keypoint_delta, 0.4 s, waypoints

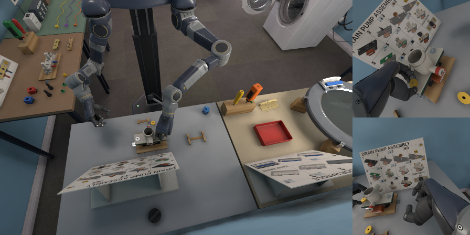R -325 713 393, 72 68 -13, -18 0 -98, 16, tips 18 25 106, 17 69 108, 6 43 74, -10 40 66, -21 39 60. L -52 778 355, 0 100 -1, 34 1 94, 17, tips 15 -31 124, 25 -64 125, 5 -61 125, -10 -43 56, -22 -42 51. Base. Camera 863, 3 86 50, 100 -3 0

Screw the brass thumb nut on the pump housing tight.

R500500500501500504499500496t500500500i500500500m500500500r500500500l500500500 L500501500504499514494499487t499510500i500491500m500490500r500502502l500501502 B500500500
